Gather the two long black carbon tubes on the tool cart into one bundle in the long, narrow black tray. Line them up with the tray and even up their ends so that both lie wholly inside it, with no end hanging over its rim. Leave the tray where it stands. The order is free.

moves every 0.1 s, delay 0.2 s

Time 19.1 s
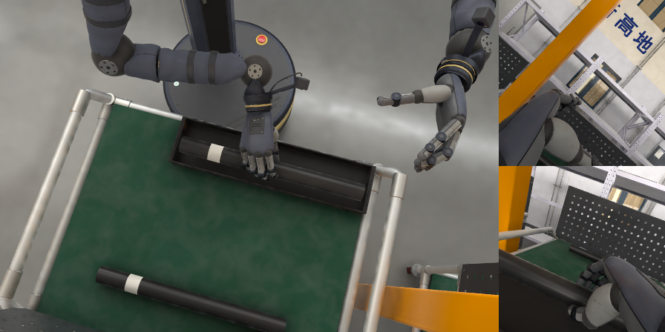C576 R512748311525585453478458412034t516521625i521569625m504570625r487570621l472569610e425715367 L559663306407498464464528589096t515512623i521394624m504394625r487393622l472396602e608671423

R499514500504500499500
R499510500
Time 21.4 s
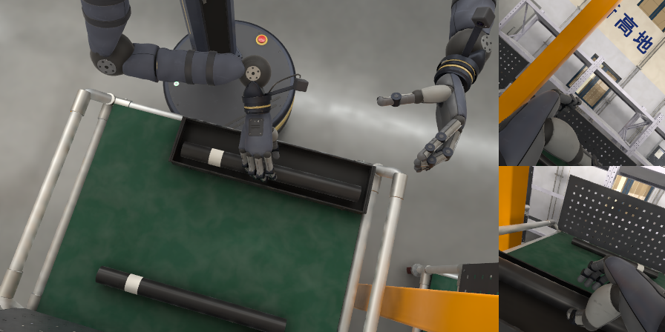C576 R512747313527587460478465409046t515516625i521578626m504578626r487578622l472580610e425715367 L559663306407498464464528589096t515512623i521394624m504394625r487393622l472396602e608671422

R476487463498501501500e481487481
R472497457497501500500e477485483
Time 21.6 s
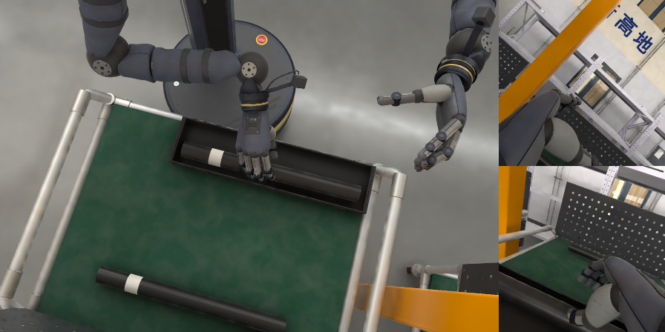C576 R510740309527587458478463410046t515516625i521578626m504578626r487578622l472580610e423714366 L559663306407498464464528589096t515512623i521394624m504394625r487393622l472396602e608671422

R471500455497501500500e478485484
R471499455498500501500
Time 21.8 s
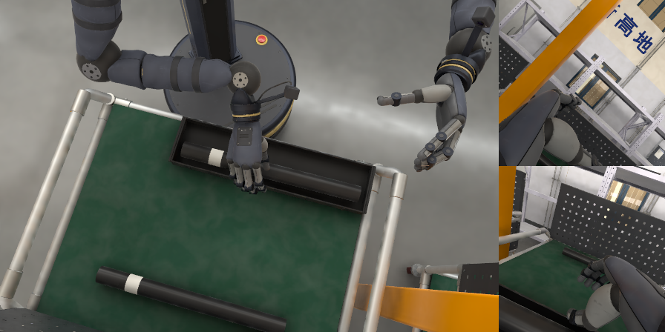C576 R504738301526586457477462410046t515516625i521578626m504578626r487578622l472580610e419712362 L559663306407498464464528589096t515512623i521394624m504394625r487393622l472396602e608671423

R471500456498500501500
R471499455497501500500
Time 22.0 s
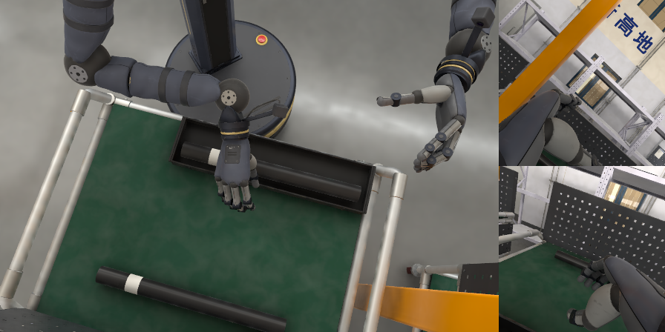C576 R498738291525586455477460411046t515516625i521578626m504578626r487578622l472580610e415708358 L559663306407498464464528589096t515512623i521394624m504394625r487393622l472396602e608671423

R472500456497501500500e487485487
R472500456498501501500
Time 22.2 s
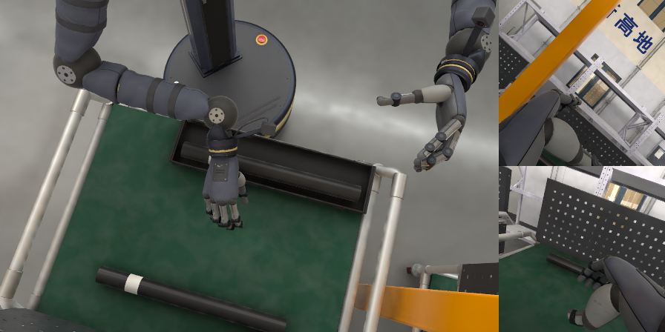C576 R492738281525585454477459412046t515516625i521578626m504578626r487578622l472580610e411705356 L559663306407498464464528589096t515512623i521394624m504394625r487393622l472396602e608671423

R471501455498501501500
R472503456498500501500
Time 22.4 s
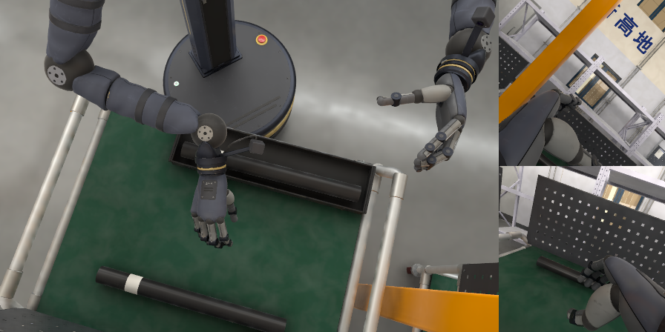C576 R486738272524584452476457413046t515516625i521578626m504578626r487578622l472580610e408702353 L559663306407498464464528589096t515512623i521394624m504394625r487393622l472396602e608671423

R472504457497500500500
R475505462e500491490
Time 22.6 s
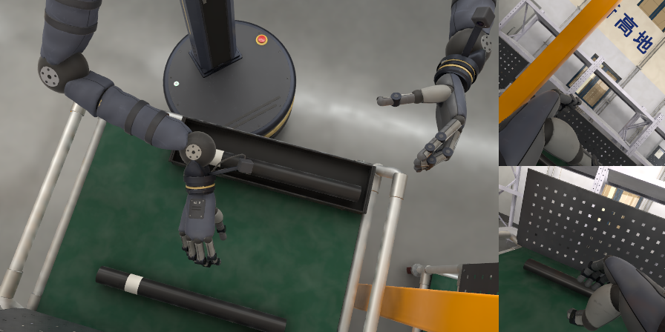C576 R480739262523584451476456414046t515516625i521578626m504578626r487578622l472580610e406699350 L559663306407498464464528589096t515512623i521394624m504394625r487393622l472396602e608671423

R479506468498501500500e502493490
R483505475
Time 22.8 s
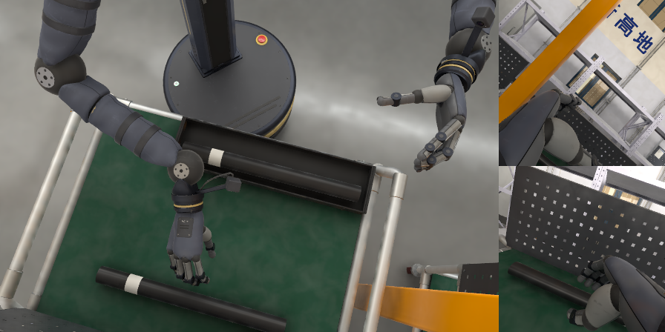C576 R474740253524583449476454414046t515516625i521578626m504578626r487578622l472580610e406698348 L559663306407498464464528589096t515512623i521394624m504394625r487393622l472396602e608671423

R488505482
R493502489
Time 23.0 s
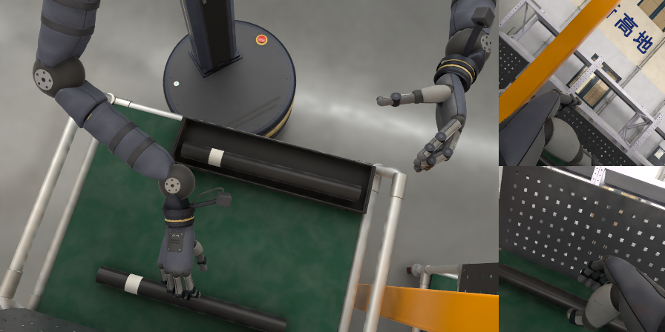C576 R470741246523582448476453415046t515516625i521578626m504578626r487578622l472580610e406696346 L559663306407498464464528589096t515512623i521394624m504394625r487393622l472396602e608671423

hold
hold
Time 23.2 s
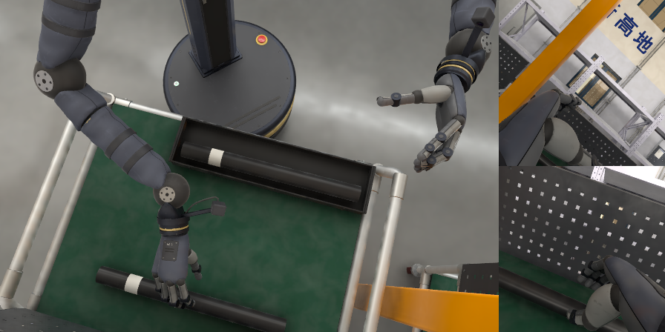C576 R467742243523582448476453415046t515516625i521578626m504578626r487578622l472580610e407695345 L559663306407498464464528589096t515512623i521394624m504394625r487393622l472396602e608671422

hold
hold
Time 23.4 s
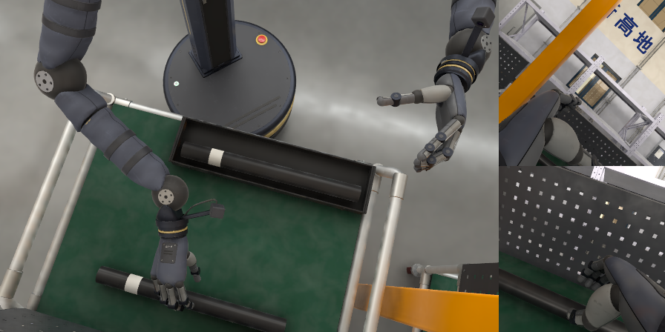C576 R467742242523582448476453415046t515516625i521578626m504578626r487578622l472580610e407695345 L559663306407498464464528589096t515512623i521394624m504394625r487393622l472396602e608671422

R499506497501500500500t500496500i500504500m500504500r500505500l500504500
R498513494503500500500
R498520491504500500500
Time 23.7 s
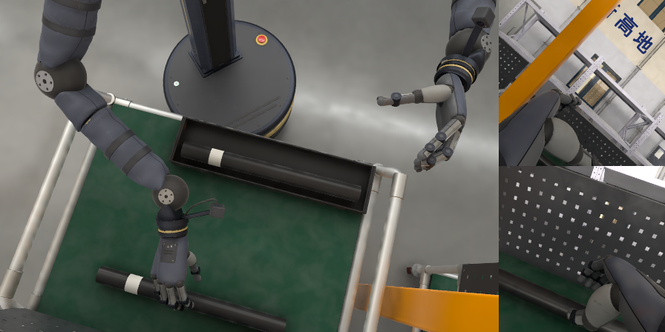C576 R467742242523582448476453415046t515516625i521578626m504578626r487578622l472580610e407695345 L559663306407498464464528589096t515512623i521394624m504394625r487393622l472396602e608671422

R498523490504500499500r500501500
R497523490503500499500
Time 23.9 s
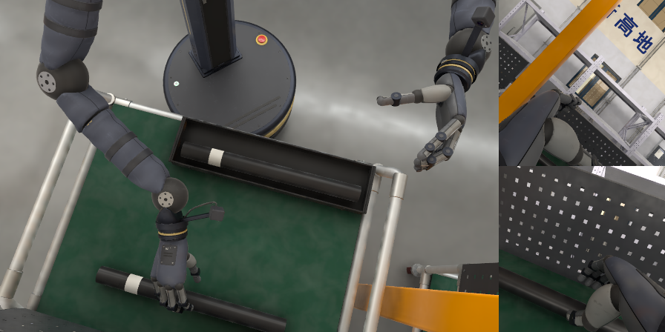C576 R467745241523583449476455414052t515513625i521581626m504581626r487581622l472583610e409696344 L559663306407498464464528589096t515512623i521394624m504394625r487393622l472396602e608671422

R497520492503500500500
R498514494
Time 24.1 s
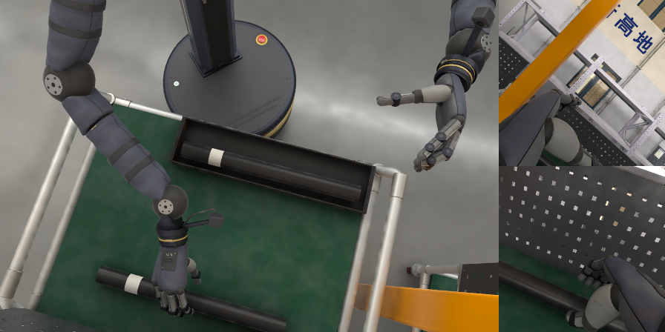C576 R466750239524585452476457413054t515512625i521581626m504581626r487582622l472584610e412696343 L559663306407498464464528589096t515512623i521394624m504394625r487393622l472396602e608671422

R499509496501500500500
R499505498
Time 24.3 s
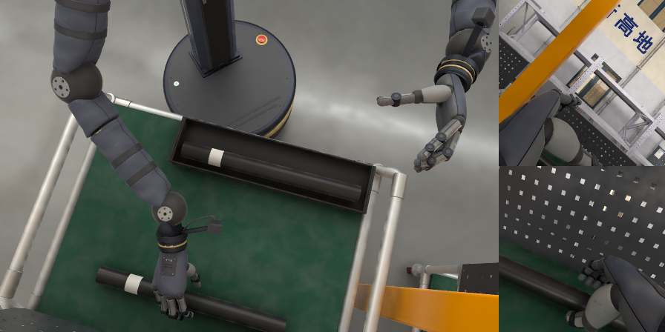C576 R466754237524586454476459412054t515512625i521581626m504581626r487582622l472584610e415697342 L559663306407498464464528589096t515512623i521394624m504394625r487393622l472396602e608671422

hold
hold
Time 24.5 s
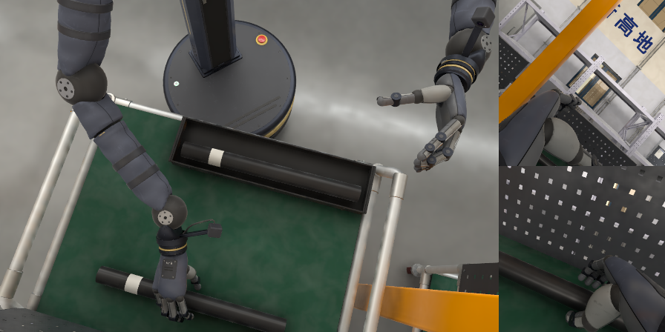C576 R465757236524586455476460412054t515512625i521581626m504581626r487582622l472584610e417697342 L559663306407498464464528589096t515512623i521394624m504394625r487393622l472396602e608671422

Rt500504500i500496500m500495500r500496500l500498500
Rt500505500i500495500r500495500l500497500
Ri500495500m500494500r500495500l500497500
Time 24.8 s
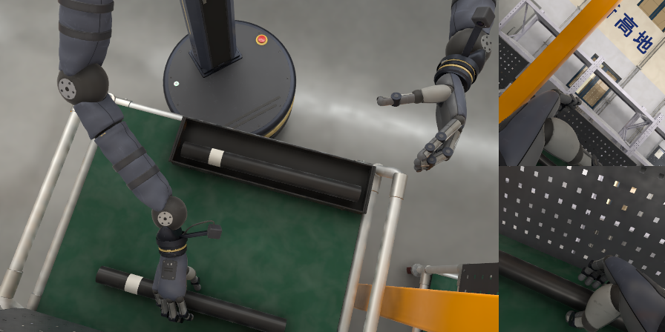C576 R465757236524586455476460412054t515512625i521581626m504581626r487582622l472584610e417697342 L559663306407498464464528589096t515512623i521394624m504394625r487393622l472396602e608671422

Rt500504500i500495500m500494500r500495500l500497499
Rt500505500i500495500m500494500r500495500l500497500
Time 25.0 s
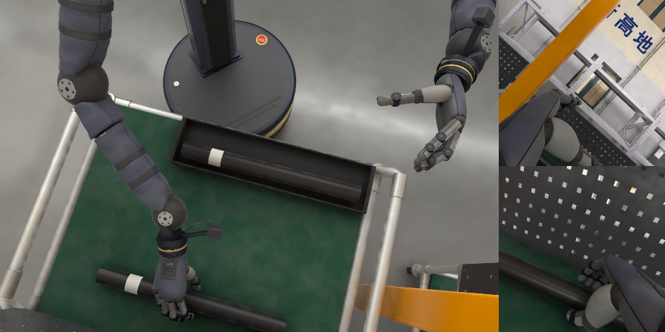C576 R465757236524586455476460412048t515515625i521578626m504578626r487579622l472582610e417697342 L559663306407498464464528589096t515512623i521394624m504394625r487393622l472396602e608671422

Ri500494500m500494500r500495500l500496500
Rt499505500i500494500m500494500r500495500l500495500
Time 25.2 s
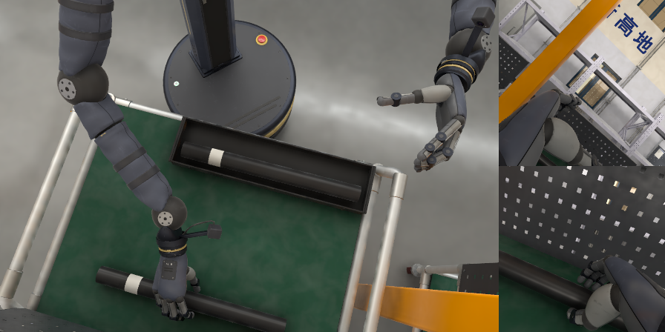C576 R465757236524586455476460412043t515517625i521576626m504574626r487577622l473580609e417697342 L559663306407498464464528589096t515512623i521394624m504394625r487393622l472396602e608671422

Rt499500499i500494499m500499499r500495500
Rt500506499i500498500m500498499r500493500l500492500
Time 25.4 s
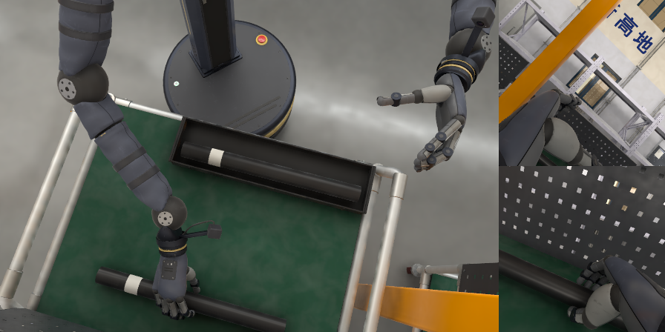C576 R465757236524586455476460412038t516519625i521572626m504572626r487573622l472578609e417697342 L559663306407498464464528589096t515512623i521394624m504394625r487393622l472396602e608671422

Rt501514497i499496499m501496499r500499500l500492500
Rt502522495i499493498m501495498r500498499
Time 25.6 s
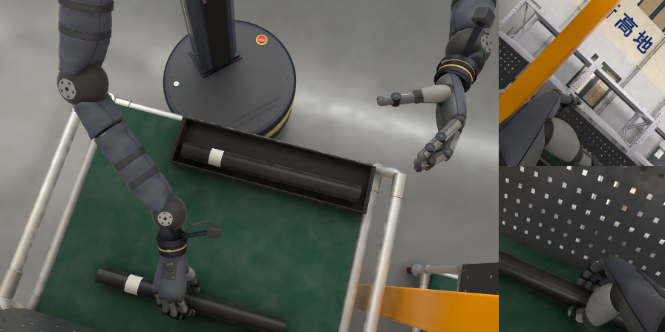C576 R465757236524586455476460412036t515519625i521570626m504571626r487571622l473575609e417697342 L559663306407498464464528589096t515512623i521394624m504394625r487393622l472396602e608671422

Rt502522495i499491498m500494498r501497499l500499500
R500499500t501521495i500491498l500498500
